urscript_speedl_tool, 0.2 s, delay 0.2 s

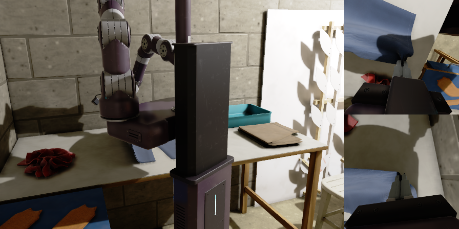R -302 438 1553, -43 89 -14, -34 -1 94, 5. L -233 379 1156, 0 100 0, 34 0 -94, 4. Base. Camera 1342, 0 27 96, 100 2 0

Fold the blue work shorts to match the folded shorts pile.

speedl(in_tool([-0.014, 0.001, -0.050, -0.02, 0.21, 0.03]), a=5) # right
rq_move(255) # right
speedl(in_tool([0.066, 0.001, -0.053, 0.00, 0.00, 0.00]), a=5) # left
rq_move(255) # left
set_base([0.000, 0.000, 0.00])
